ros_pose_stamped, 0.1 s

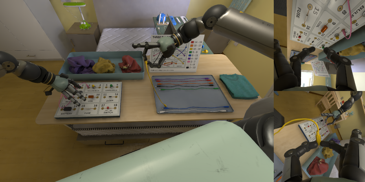R 501 -193 351, 3 85 -53, 54 43 72, 4, tips 0 -13 129, 23 91 139, 0 9 130, -23 82 143. L 590 181 176, 9 -49 -87, 98 18 0, 22, tips 0 21 145, 23 -102 129, 0 -19 147, -23 -103 129. Base. Head -19 54. Camera 124 -24 682, 55 -19 -81, -32 -95 0
right_pose: {position: {x: 0.5011, y: -0.1931, z: 0.3508}, orientation: {x: -0.254, y: -0.838, z: -0.467, w: 0.125}}
right_gripper: {position: 0.0045}
right_thumb: {thumb_x: 0.0000, thumb_y: -0.0130, thumb_z: 0.1287}
right_index: {index_x: 0.0230, index_y: 0.0909, index_z: 0.1388}
right_middle: {middle_x: 0.0000, middle_y: 0.0091, middle_z: 0.1305}
right_ring: {ring_x: -0.0230, ring_y: 0.0821, ring_z: 0.1425}
left_pose: {position: {x: 0.5896, y: 0.1809, z: 0.1758}, orientation: {x: 0.617, y: 0.743, z: -0.165, w: 0.199}}
left_gripper: {position: 0.0224}
left_thumb: {thumb_x: 0.0000, thumb_y: 0.0208, thumb_z: 0.1449}
left_index: {index_x: 0.0230, index_y: -0.1025, index_z: 0.1291}
left_middle: {middle_x: 0.0000, middle_y: -0.0193, middle_z: 0.1465}
left_ring: {ring_x: -0.0230, ring_y: -0.1026, ring_z: 0.1290}
base: {forward: 0.0000, left: 0.0000, turn_left: 0.000}
head: {pan: -0.323, tilt: 0.944}

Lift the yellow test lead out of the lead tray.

right_pose: {position: {x: 0.5149, y: -0.1821, z: 0.3912}, orientation: {x: -0.355, y: -0.752, z: -0.511, w: 0.215}}
right_gripper: {position: 0.0000}
right_thumb: {thumb_x: 0.0000, thumb_y: -0.0106, thumb_z: 0.1274}
right_index: {index_x: 0.0230, index_y: 0.0911, index_z: 0.1389}
right_middle: {middle_x: 0.0000, middle_y: 0.0053, middle_z: 0.1282}
left_pose: {position: {x: 0.5896, y: 0.1812, z: 0.1757}, orientation: {x: 0.617, y: 0.743, z: -0.165, w: 0.200}}
left_gripper: {position: 0.0229}
left_thumb: {thumb_x: 0.0000, thumb_y: 0.0221, thumb_z: 0.1450}
left_index: {index_x: 0.0230, index_y: -0.1034, index_z: 0.1292}
left_middle: {middle_x: 0.0000, middle_y: -0.0188, middle_z: 0.1466}
left_ring: {ring_x: -0.0230, ring_y: -0.1028, ring_z: 0.1292}
base: {forward: 0.0001, left: 0.0000, turn_left: 0.000}
head: {pan: -0.321, tilt: 0.944}
